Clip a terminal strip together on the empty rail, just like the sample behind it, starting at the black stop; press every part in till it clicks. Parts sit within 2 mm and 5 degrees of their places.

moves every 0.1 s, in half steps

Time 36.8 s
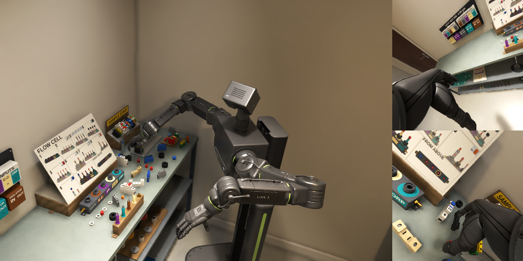C529 R436768650500600500406500533042t512502604i512576606m505536562r492534555l482533550e510702696 L516709451500600500598500521081t513510603i518411604m503410605r489410602l476412586e612673467

R501490347e413504432
R501492347e409504419
R503494347e408496406
R503496347500498500500e407480391
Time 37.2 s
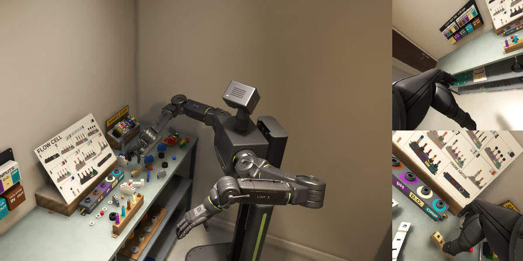C529 R436767625500600500405500532042t512502604i512576606m505536562r492534555l482533550e496703684 L516709451500600500598500521081t513510603i518411604m503410605r489410602l476412586e612672467

R503498347e410462380
R502500353500496500500e420448370
R502502363e432440364
R501504384e448446374
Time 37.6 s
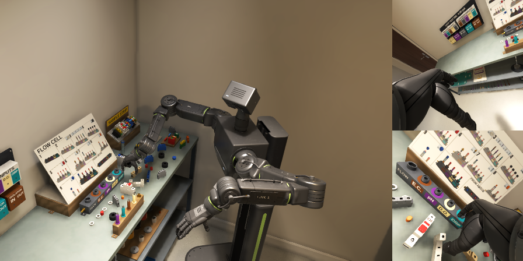C529 R436767602500600500405500531042t512502604i512576606m505536562r492534555l482533550e483696664 L516709451500600500598500521081t513510603i518411604m503410605r489410602l476412586e613672467

R501508410e466454396
R501508441e480470426
hold
hold
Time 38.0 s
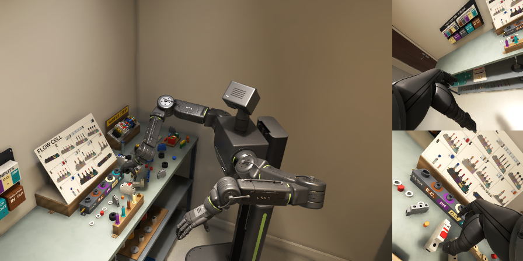C529 R436769592500600500405500530042t512502604i512576606m505536562r492534555l482533550e478690650 L516709451500600500598500521081t513510603i518411604m503410605r489410602l476412586e613672467

hold
hold
hold
hold
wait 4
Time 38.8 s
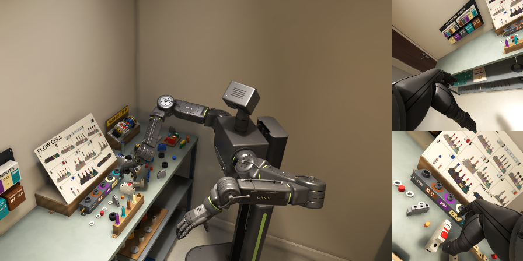C529 R436769592500600500405500530042t512502604i512576606m505536562r492534555l482533550e478690650 L516709451500600500598500521081t513510603i518411604m503410605r489410602l476412586e613672467

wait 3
R500508502
R500518502
R500532502
R500540502
